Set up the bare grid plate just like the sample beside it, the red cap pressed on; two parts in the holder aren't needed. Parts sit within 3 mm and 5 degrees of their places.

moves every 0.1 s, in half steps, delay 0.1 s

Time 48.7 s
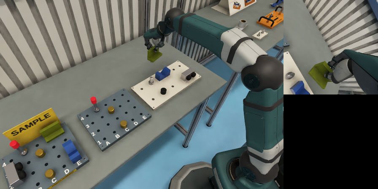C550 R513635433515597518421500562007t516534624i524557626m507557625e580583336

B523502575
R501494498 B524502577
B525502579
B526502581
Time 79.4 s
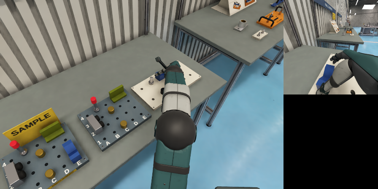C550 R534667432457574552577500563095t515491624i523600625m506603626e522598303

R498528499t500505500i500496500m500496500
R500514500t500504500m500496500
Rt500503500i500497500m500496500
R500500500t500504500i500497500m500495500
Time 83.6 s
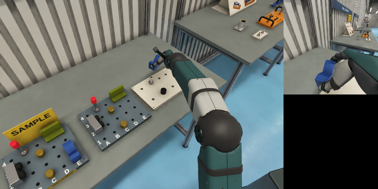C550 R523651432445574538556500583074t515503625i523592625m507592625e549594301

B435498562
B433497563
B430497567
R498498499 B429497568
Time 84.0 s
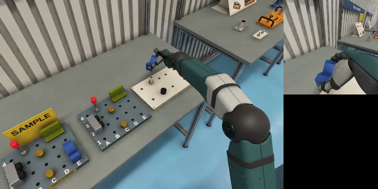C550 R517651430439574527541500591074t515503625i523592625m507592625e567594306

B428496569
B427496571
B426496570
B427496569
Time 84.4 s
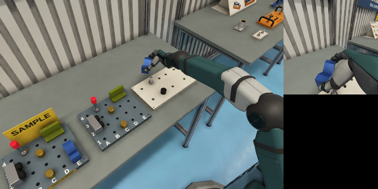C550 R510650426434574514521500598074t515503625i523592625m507592625e585594315

B427495570
B428495568
B429496565
Rt503527499m499486499 B431496563
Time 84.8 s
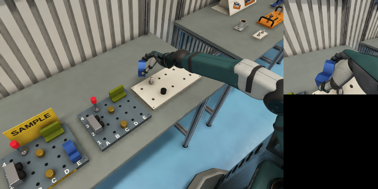C550 R505650421433574499500500600074t515503625i523592625m507592625e600594328

B433496564
B435496561
B438496557
B441497554
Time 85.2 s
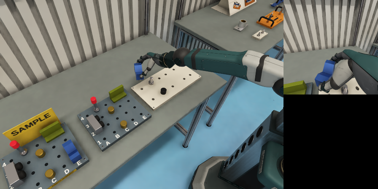C550 R501650415434574487481500598074t516502625i523592625m506592625e613594343

B445497550
R500500500 B449497547
R500498500 B454497543
R500498500 B458498538
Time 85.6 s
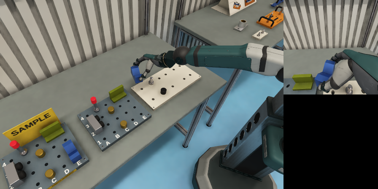C550 R498651411437574476465500594074t516502625i523592625m506591625e620594357

B462498533
B467498529
Rt501528498m500487499 B473499525
B478499518
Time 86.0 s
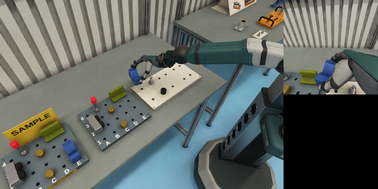C550 R497651407440574469455500589074t516502625i523592625m506591625e624594367

R502498501 B483499514
B488499510
B494499506
hold
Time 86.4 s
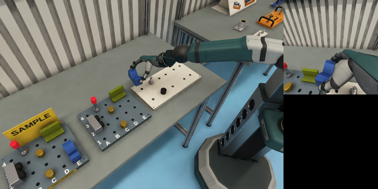C550 R497651407442574467451500587074t515503625i523592625m506592625e626594372

hold
R504504471500496500500 B500500500
R506510440501490498500
R508516419503486499500
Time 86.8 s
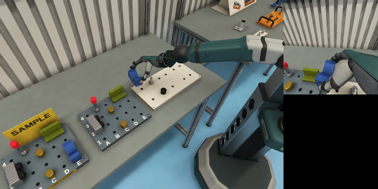C550 R497651405442574466450500587074t516503625i523592625m506592625e626594372

R508524410503484499500
R508528407501484498500
R506532415501486498500t500527498
R505536433501488498500
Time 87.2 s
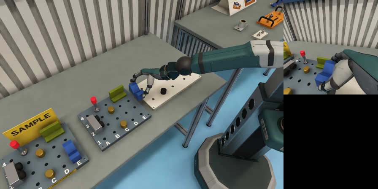C550 R499656386447575462441499581074t516503625i523592625m506592625e628591366

R505536455
R502530474500496500500
R501522489
R500512496
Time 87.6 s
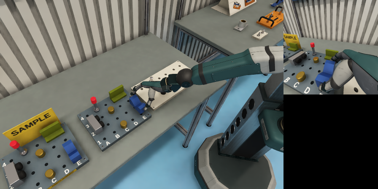C550 R500664376450576459436499577074t514503625i523592625m506592625e627592363

R501504498
hold
hold
R500500500
R500504500498502499500t503527498
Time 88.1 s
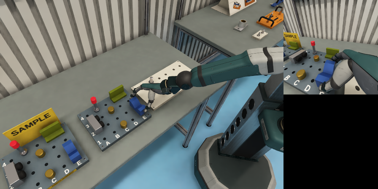C550 R500666375450576459436499577074t514503625i523592625m506592625e626592363

R500506500
R500508500
R501510498
R503510499
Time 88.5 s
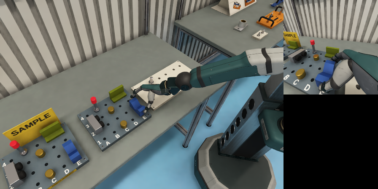C550 R500668375450576458436500577074t515503624i523592625m506592625e626593363

R502508501
R500510500
R501510498
R501506498
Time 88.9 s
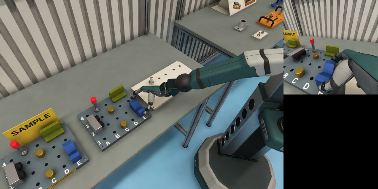C550 R500670375450576458436500577074t515503624i523592625m506592625e625593364

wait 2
Rt501519500i500490501m500490499
Rt500505500i500497500m500497500
Rt500499500i500501500m500501500
R500498500t500497500i500503500m500503500
R500496500t500494500i500505500m500505500
R500490500t500491500i500507500m500509500
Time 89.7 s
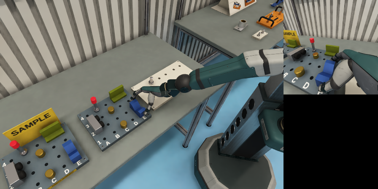C550 R500670375450576458436500577079t515500624i523594625m506594625e625593364

R501472498t500493500i500505500m500506500
R504452497t500497500m500502500
R520432497
R540422496
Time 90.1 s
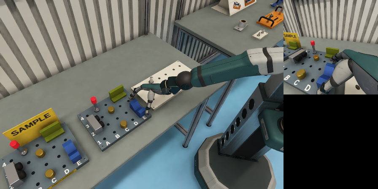C550 R500665375450576458436500577094t515492624i523601625m506601626e627592363

R565422493500502500500
R582434490t500501500
R591444489
R592450487
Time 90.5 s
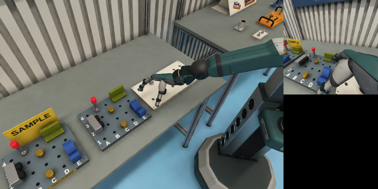C550 R513649374449575459437500578093t515493624i523601625m506600626e642582361

R585458488
R573468490
R557478494
R541486494498500499500
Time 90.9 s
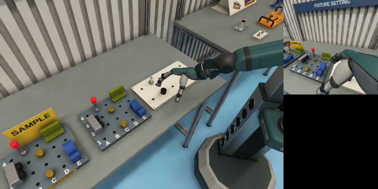C550 R531639372449575459437500578092t515493624i523601625m506600626e661576358

R522494496
hold
hold
hold
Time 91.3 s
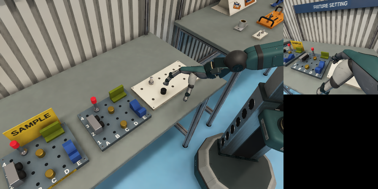C550 R537637371449575459438500578092t515493624i523601625m506600626e667575356

hold
R500500500500500500500
hold
hold
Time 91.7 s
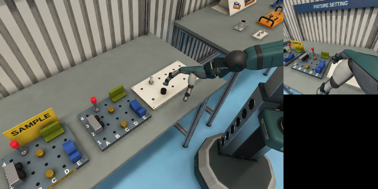C550 R537637371449575459438500578092t515493624i523601625m506600626e667575356

hold
hold
hold
hold
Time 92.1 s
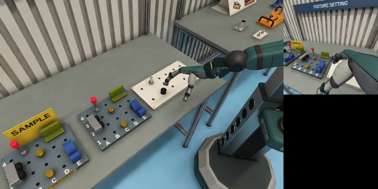C550 R537637371449575459438500578092t515493624i523601625m506600626e667575356

done
